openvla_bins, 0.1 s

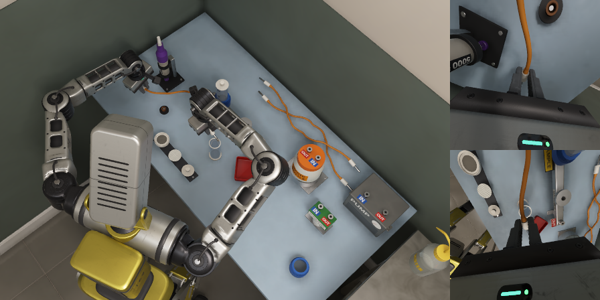R -49 -70 1532, 7 34 94, 76 -63 17, 13. L -310 -237 1784, 5 31 95, -62 76 -21, 13. Base. Camera 2343, 0 -42 -91

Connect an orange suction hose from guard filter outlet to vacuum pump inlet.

132 123 123 135 125 131 0 134 130 114 126 133 122 0 128 128 128
